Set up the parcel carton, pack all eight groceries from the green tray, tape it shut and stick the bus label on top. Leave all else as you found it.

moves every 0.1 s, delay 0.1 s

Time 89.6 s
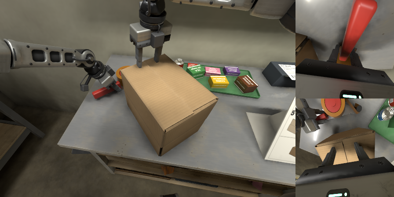C550 R502569349492600506586504551058e571515314 L466616365534590525441500581021e417529297 E494550

hold
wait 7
L492490504501501501500
L482477507502501502500
L470459512505502503500
L461446512507503504500
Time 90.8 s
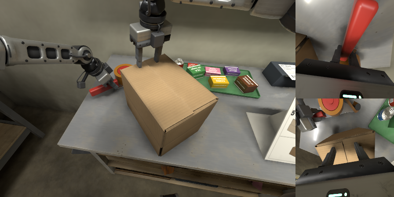C550 R502569349492600506586504551058e571515313 L462611367533591525442498582022e416527296 E494550

L458439509508504504500
L461439503509506504500
L466439496509510504500
L471439489509514504500
L478442481509518503500
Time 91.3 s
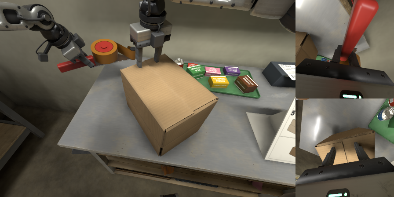C550 R502569349492600506586504551058e571515313 L441580369528590534453482586022e402511285 E494550

L485445475509523502500
L493452470508527501500
L500458467507529500500
L506465466505530500500
L510470466505531500500
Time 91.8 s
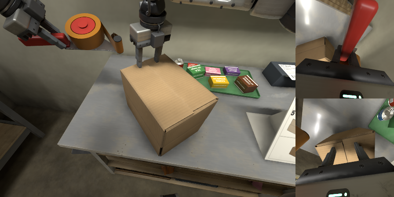C550 R502569349492600506586503551058e571515313 L434552354540586532496467594022e389505268 E494550

L513474466504532500500
L515477465503532500500e497497493
L517480465503532500500e499496495
L519482465504532500500e501496499
L521484466504532501500e502496500
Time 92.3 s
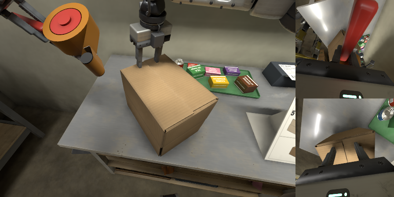C550 R502569349492600506586503551058e571515313 L441539335551585511550461577022e386504264 E494550

L523487466505532501500e503496502
L525488467506532501500e504495503
L527489467507531501500
L530490468508530501500
L532492470510529500500
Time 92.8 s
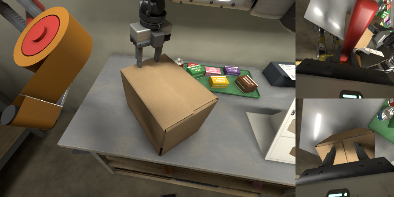C550 R502569349492600506586503551058e571515313 L454532317547588491585457529022e388501264 E494550

L535494471512528499500
L539495472513526498500
L543497474515524496500
L547498477518522494500e510491507
L551499480520519492500e512490508
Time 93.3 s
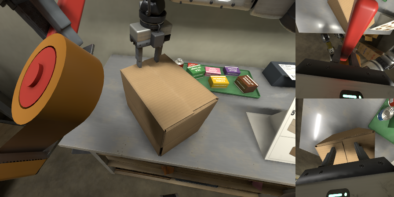C550 R502569349492600506586503551058e571515313 L474529301542590492586457472022e392498268 E494550

L555500483520517489500e514491510
L558502489521513487500
L560503494523510485500
L562503498523507484500
L560503502521504483500e535472507
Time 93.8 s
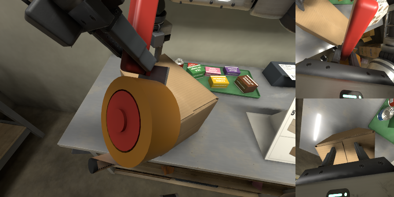C550 R502569349492600506586503551058e571515313 L505530293560579515564464432022e401492273 E494550

L549502504517503485500e535470501
L536503504513502489500e531483506
L531504505511501491500e526507523
L530504506510501490500e522529536
L528502508509500490500e520538537
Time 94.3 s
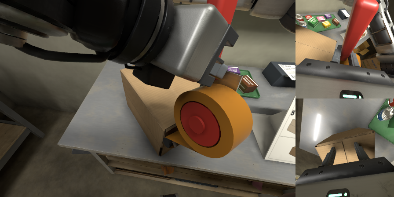C550 R502569349492600506586503551058e571515314 L530533294577555534553476419022e418483280 E494550

L523500508507499492500e518530527
L512499506504499495500e510516513
L503499503e502505504
Le499500500
hold
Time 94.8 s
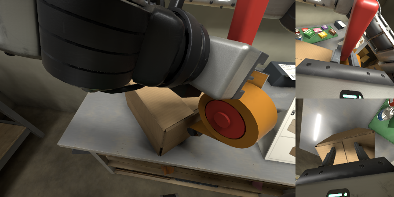C550 R502569349492600506586503551058e571515313 L539533296582542539551480416022e426495291 E494550

L500501503
L500505506499498500500
L499508508498497501500
L498505508
L496501507
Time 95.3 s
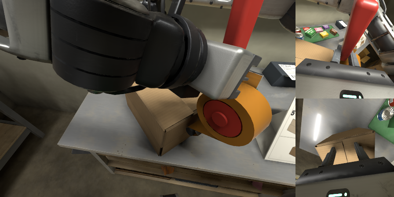C550 R502569349492600506586503551058e571515313 L539536298581543541553479418022e426496292 E494550

L495499507
L495499508
L495499508
L496499507e498494496
L497495506
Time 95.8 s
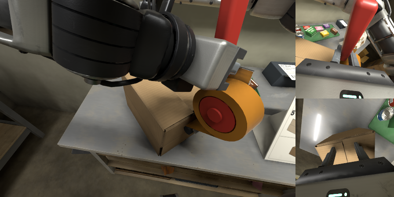C550 R502569349492599507586504551058e571515314 L537536301581543539552476418022e423498292 E494550

L498490505
L498484504
L499480503
L500478502e501479487
L500480501e502480487
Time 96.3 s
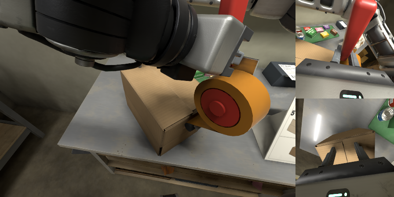C550 R502569350492599507586503551058e571515314 L537530302581543539552476418022e422493289 E494550

L501483499e503484489
L502487498e504487492
L501491498503500501500
L500492499502500501500
L499494502
